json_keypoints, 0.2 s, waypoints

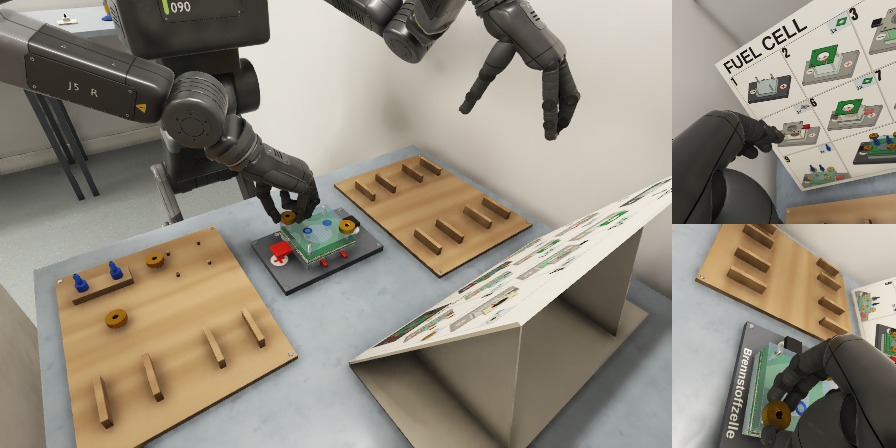R 448 -33 60, 0 0 -100, 29 96 0, 17, tips 16 29 124, 24 61 125, 6 62 126, -10 41 60, -21 40 55. L 618 225 235, 0 -1 -100, -94 -33 0, 96, tips 15 12 123, 21 -106 124, 4 -106 125, -13 -107 122, -28 -105 102. Base. Camera 889 -249 446, -63 45 -64, 56 83 3
{"right": {"points": [448.0, -33.8, 179.8, 442.2, -51.4, 59.8, 453.0, -15.5, 59.8], "thumb": [15.5, 29.4, 124.2], "index": [24.0, 61.4, 125.3], "middle": [6.1, 62.4, 125.6], "ring": [-9.7, 40.6, 60.4], "little": [-21.1, 40.0, 54.8]}, "left": {"points": [618.6, 225.4, 354.8, 563.7, 205.4, 235.0, 673.0, 244.2, 234.6], "thumb": [15.1, 12.0, 123.1], "index": [21.4, -106.0, 124.1], "middle": [3.9, -106.1, 124.9], "ring": [-13.1, -107.1, 121.6], "little": [-28.0, -104.5, 102.1]}, "base": [0.0, 0.0, 0.000]}

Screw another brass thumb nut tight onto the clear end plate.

{"right": {"points": [448.2, -34.7, 180.0, 439.9, -43.1, 60.0, 454.4, -25.4, 59.9], "thumb": [15.5, 44.5, 119.2], "index": [22.0, 55.2, 123.3], "middle": [6.1, 50.7, 120.7], "ring": [-9.7, 41.6, 57.4], "little": [-21.4, 41.4, 51.5]}, "left": {"points": [619.4, 225.5, 354.4, 563.9, 205.9, 234.8, 673.6, 243.9, 234.1], "thumb": [15.2, 11.7, 123.2], "index": [21.3, -106.0, 124.3], "middle": [3.9, -106.3, 125.9], "ring": [-13.0, -106.2, 121.5], "little": [-28.2, -104.9, 102.1]}, "base": [-0.1, -0.2, -0.001]}
